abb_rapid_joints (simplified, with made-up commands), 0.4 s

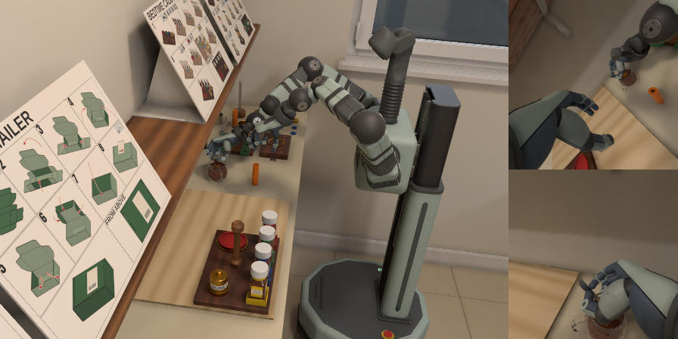R joints 125 3 48 87 17 12 27, 614 108 88, 14 72 -68, 99 -17 3, 0, tips 14 29 90, 16 46 92, 6 37 54, -9 36 48. L joints 161 41 59 118 72 -19 -18, 442 198 211, 0 0 -100, -100 1 0, 46, tips 13 -10 104, 20 -69 106, 5 -69 105, -9 -34 55. Torso joints 533. Base. Camera 330 1644 977, 8 -86 -51, -99 -13 6
T_ROB_R: MoveAbsJ [124.8,3.1,47.8,86.8,17.4,11.9,27.0], v10, fine, tool0;
T_ROB_R: g_MoveTo 0.4;
T_ROB_R: Set_thumb [14.2,28.6,90.4];
T_ROB_R: Set_index [15.8,46.2,92.2];
T_ROB_R: Set_middle [5.8,37.1,54.1];
T_ROB_R: Set_ring [-9.0,35.7,48.2];
T_ROB_L: MoveAbsJ [161.1,41.4,59.2,117.6,72.1,-18.8,-18.2], v10, fine, tool0;
T_ROB_L: g_MoveTo 46.4;
T_ROB_L: Set_thumb [13.0,-9.6,104.5];
T_ROB_L: Set_index [19.9,-68.6,105.5];
T_ROB_L: Set_middle [5.2,-68.8,105.2];
T_ROB_L: Set_ring [-8.7,-34.2,55.4];
Set_torso [533.3];
Set_base [0.0,0.0,0.0];

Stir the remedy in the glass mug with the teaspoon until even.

T_ROB_R: MoveAbsJ [123.8,3.6,50.6,91.0,23.6,24.5,39.7], v50, fine, tool0;
T_ROB_R: g_MoveTo 0.0;
T_ROB_R: Set_thumb [15.0,31.6,88.7];
T_ROB_R: Set_index [16.1,43.1,89.9];
T_ROB_R: Set_middle [5.8,37.1,54.0];
T_ROB_R: Set_ring [-8.5,35.2,48.5];
T_ROB_L: g_MoveTo 46.7;
T_ROB_L: Set_thumb [12.9,-9.8,104.5];
T_ROB_L: Set_index [19.9,-68.8,105.5];
T_ROB_L: Set_middle [5.1,-68.6,105.1];
T_ROB_L: Set_ring [-8.7,-34.2,55.5];
